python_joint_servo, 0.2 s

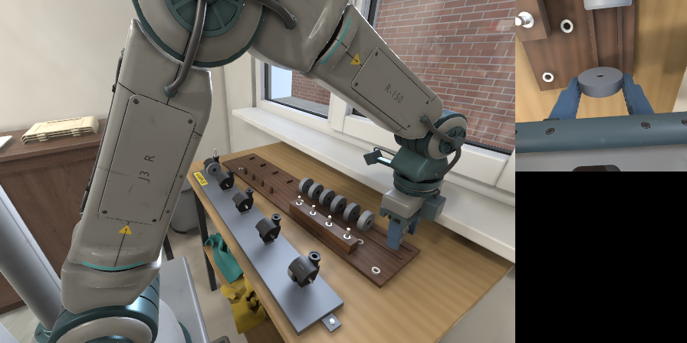R joints 7 20 -2 102 3 50 -108, 567 -65 67, 14 1 -99, 98 14 14, 49. Torso joints 286. Camera 161 -264 407, 37 80 -47, 90 -43 -3
arm.servo_j([0.119, 0.342, -0.028, 1.787, 0.056, 0.877, -1.888])
arm.gripper.move(0.049)
torso.move(0.286)

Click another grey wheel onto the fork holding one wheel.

arm.servo_j([0.138, 0.212, -0.033, 1.932, 0.057, 0.869, -1.897])
arm.gripper.move(0.036)
